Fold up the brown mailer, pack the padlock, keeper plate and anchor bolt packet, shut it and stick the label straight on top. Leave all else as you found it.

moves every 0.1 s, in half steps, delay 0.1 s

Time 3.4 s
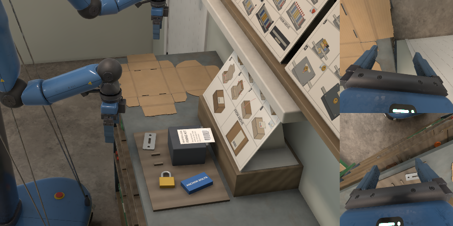C536 R458758575500600500507500600094e381723577 L491758754500600500507500600094e424709711

hold
R508490508498490492500 L503488474502512492500
R521478521497476478500 L511472434507530482500
R527470529495468468500 L514464408509542476500
R527468531495466466500 L512464400511544474500
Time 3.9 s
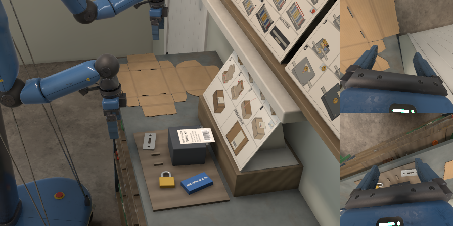C536 R461755578511599499495502600094e380723577 L492754744509600503522495597094e420712706

R527472531495464470500 L508470400509546478500
R527476533495462472500 L506478398505548484500
R527482539495460482500 L504488398500548490500
R526490545492456494500 L500496398500550496500
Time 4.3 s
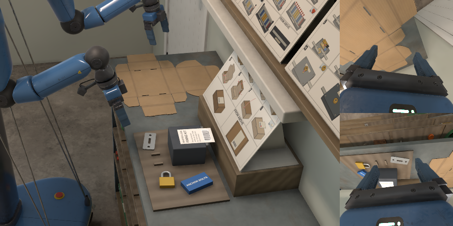C536 R467749586534594502465511593094e374724577 L494748719526597501557484581094e408719694

R522494549490454500500 L494500396500552498500
R514498549488454502500 L488502395500552498500
R504500546488454504500 L482500397500552496500
R496498544490454504496 L476498399500552496475
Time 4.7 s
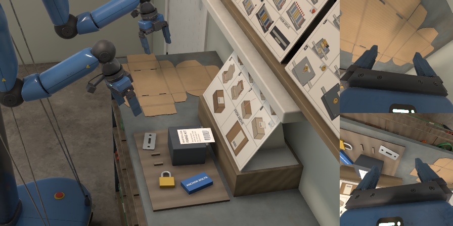C536 R471748597531595505434518573094e380723579 L492748696526596492584482552094e403721688

R490498544492452502500 L472496403498552496500
R486500544492452502460 L470496405498552496460
R482502543492454502460 L466496407500554496460
R476502541492454502460 L463496411500552496470
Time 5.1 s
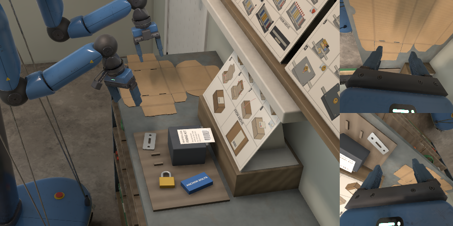C536 R469748606528596509414520547073e382723579 L486747677524596483596479519063e398722685

R472504539492452504460 L472496435500538498500
R471504537492454504460 L487498473
R477504525496466502463 L498498496
R490502512 L500500502498500500500
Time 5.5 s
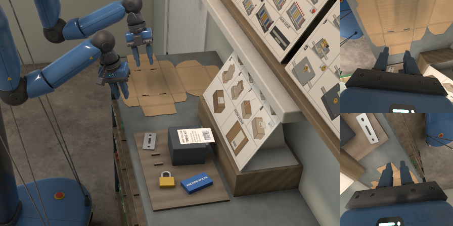C536 R463749614522597511403521513015e381723580 L481747666521595479597478497040e395723684

R498500502500498500500
hold
hold
R500504500 L500504500
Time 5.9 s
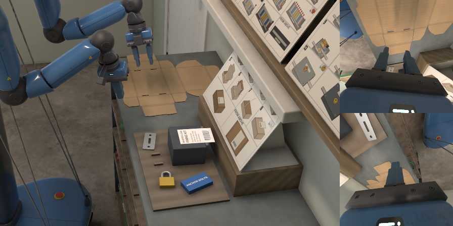C536 R462749615522597512403521510000e381723580 L481747666521595478597478498040e395723684

R500514500e502516500 L500514500e502514500
R500522500e502526500 L500522500e504526500
R500518500e502522500 L500518500e504522500
hold
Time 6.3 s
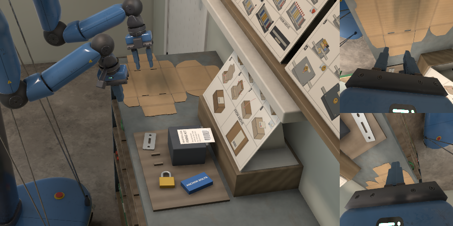C536 R462753615522597512403521510000e381726580 L481750666521595478597478498040e395726684

hold
hold
hold
B500501502
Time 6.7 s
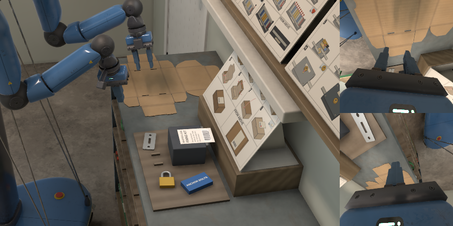C536 R462753615522597512403521510000e381727580 L481751666521595478597478498040e395727684

B502504513
B505508530
B507513545
B508517556
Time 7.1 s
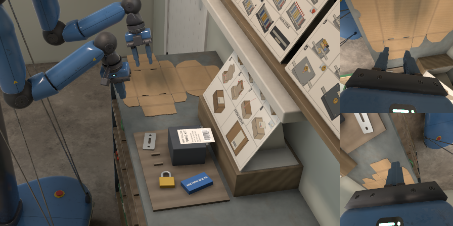C536 R464753623521597514402521504000e384727583 L480750675523595480597478504040e394727687

B509518561
B509517560
B508515552
B506511539
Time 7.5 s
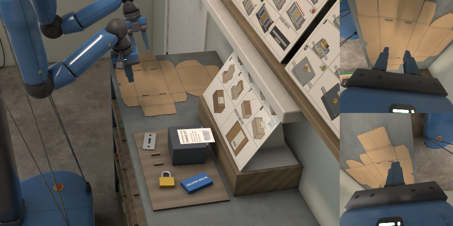C536 R469753651518597517403520486000e397727596 L475751706526595483595478521040e388727700

B503506522
hold
R499500496
hold
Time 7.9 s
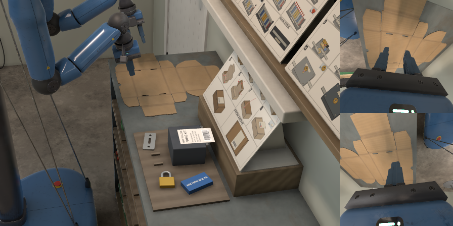C536 R469753659517597518404521481000e402727602 L471751714527595485594478527040e384727705

hold
hold
hold
hold
